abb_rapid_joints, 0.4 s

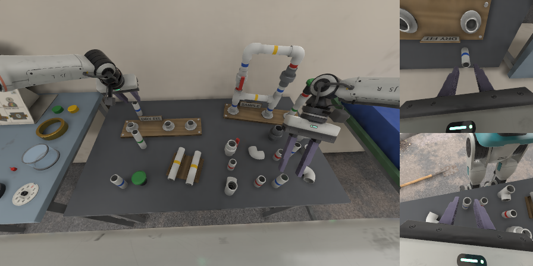R joints 99 57 -124 94 -56 87 -134, 315 -302 112, -58 21 -79, 35 94 0, 42. L joints 94 35 -116 72 -103 51 -124, 672 283 110, 45 8 -89, -17 99 0, 42. Torso joints 362. Base. Head -2 54. Camera 143 -3 571, 58 -2 -81, -4 -100 0
T_ROB_R: MoveAbsJ [98.6,56.9,-124.5,93.6,-56.3,87.2,-133.5], vmax, fine, tool0;
T_ROB_R: g_MoveTo 42.0;
T_ROB_L: MoveAbsJ [94.0,35.3,-116.0,72.4,-103.1,50.9,-123.5], vmax, fine, tool0;
T_ROB_L: g_MoveTo 42.1;
Set_torso [362.3];
Set_base [0.0,0.0,0.0];
Set_head [-2.2,54.4];

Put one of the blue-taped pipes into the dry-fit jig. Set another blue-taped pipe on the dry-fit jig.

T_ROB_R: MoveAbsJ [91.9,55.3,-124.9,93.9,-58.9,80.3,-133.6], vmax, fine, tool0;
T_ROB_L: MoveAbsJ [87.2,31.1,-115.7,63.1,-103.2,45.9,-126.0], vmax, fine, tool0;
